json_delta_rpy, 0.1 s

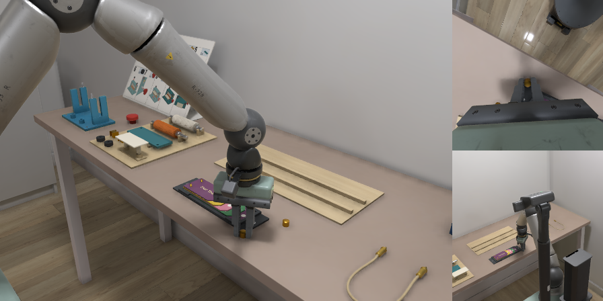R 539 -166 815, 0 0 -100, -55 84 0, 14. Base. Camera 41 -652 1315, 62 67 -42, 73 -68 0

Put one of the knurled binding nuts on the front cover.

{"arm": {"position": {"x": 0.1, "y": 0.0, "z": 5.8}, "grip": 0.00}}
